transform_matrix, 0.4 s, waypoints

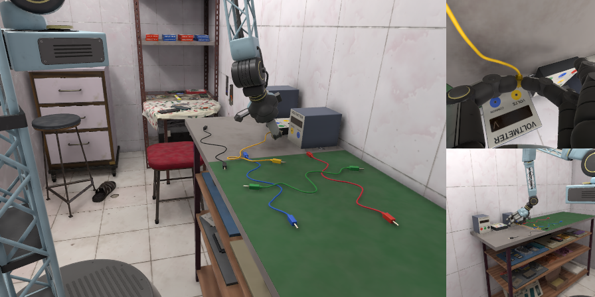R 703 -216 895, 59 10 -80, 36 86 37, 5, tips 0 -17 158, 30 94 177, 0 11 160, -30 94 176. Camera -100 -922 1242, 58 72 -37, 78 -62 2
matrix: -0.719 0.360 0.595 0.703 0.509 0.855 0.098 -0.216 -0.474 0.373 -0.798 0.895; gripper: 0.005; thumb: 0.000 -0.017 0.158; index: 0.030 0.094 0.177; middle: 0.000 0.011 0.160; ring: -0.030 0.094 0.176

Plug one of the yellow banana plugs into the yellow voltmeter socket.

matrix: -0.719 0.360 0.595 0.713 0.509 0.855 0.097 -0.223 -0.474 0.373 -0.798 0.896; gripper: 0.000; thumb: 0.000 -0.011 0.155; middle: 0.000 0.000 0.154; ring: -0.030 0.095 0.176
